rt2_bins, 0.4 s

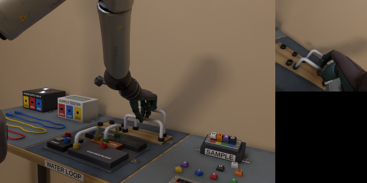R 635 105 78, 31 9 -95, 91 26 33, 9, tips 15 35 124, 24 58 125, 6 58 125, -9 40 59, -21 40 54. Camera 20 -558 328, 65 74 -17, 75 -66 4

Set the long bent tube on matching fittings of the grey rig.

0 120 129 149 128 128 128 255 128 128 128 128 128 128 128 128 128 127 129 127 128 129 127
